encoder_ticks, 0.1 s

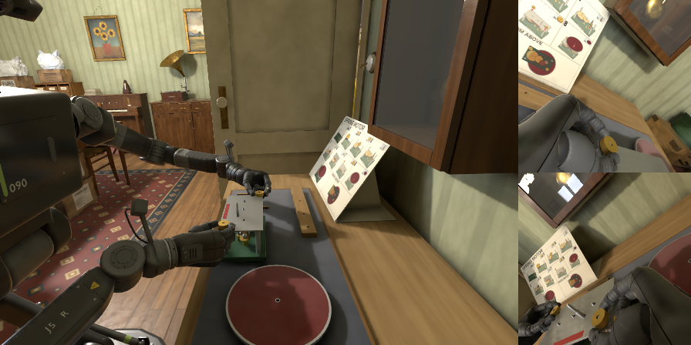R joints 34 34 -61 120 -18 -35 141, 460 44 108, 24 95 -20, 97 -25 0, 14, tips 15 24 124, 15 64 126, 6 44 74, -10 40 66, -21 39 59. L joints 27 56 -31 93 138 -27 0, 542 223 109, 10 -98 -20, -99 -10 0, 11, tips 15 -28 124, 15 -65 125, 7 -44 74, -10 -40 66, -21 -39 59. Torso joints 202. Base. Camera 564 -472 431, -3 94 -35, 100 2 -3
2434,2433,1351,3410,1839,1652,3650,14,15,24,124,15,64,126,6,44,74,-10,40,66,-21,39,59,2358,2689,1694,3111,3616,1742,2045,11,15,-28,124,15,-65,125,7,-44,74,-10,-40,66,-21,-39,59,202,0,0,2048

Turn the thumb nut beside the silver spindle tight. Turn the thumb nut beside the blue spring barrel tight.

2436,2434,1349,3411,1842,1653,3650,0,19,59,111,21,33,111,6,44,71,-10,40,63,-21,39,56,2359,2688,1694,3110,3616,1741,2045,0,20,-71,102,24,-23,101,7,-44,71,-10,-40,63,-21,-39,56,202,0,0,2048
